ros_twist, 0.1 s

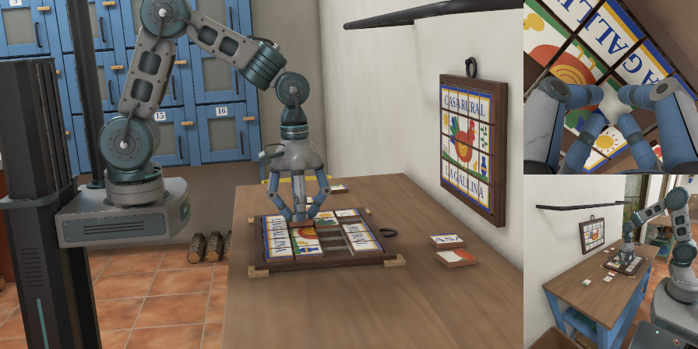R 439 -167 869, 0 0 -100, 1 100 0, 30, tips 0 -24 157, 24 0 158, 0 24 157, -24 0 157. Base. Camera 354 -1337 1224, 1 97 -22, 100 -3 -8

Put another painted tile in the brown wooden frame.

twist: {linear: {x: 0.000, y: -0.002, z: -0.024}, angular: {x: 0.00, y: 0.00, z: 0.00}}
gripper: {position: 0.015}
thumb: {thumb_x: 0.000, thumb_y: 0.000, thumb_z: 0.000}
index: {index_x: 0.000, index_y: 0.000, index_z: 0.000}
middle: {middle_x: 0.000, middle_y: 0.000, middle_z: 0.000}
ring: {ring_x: 0.000, ring_y: 0.000, ring_z: 0.000}
cmd_vel: {linear: {x: 0.000, y: 0.000}, angular: {z: 0.00}}
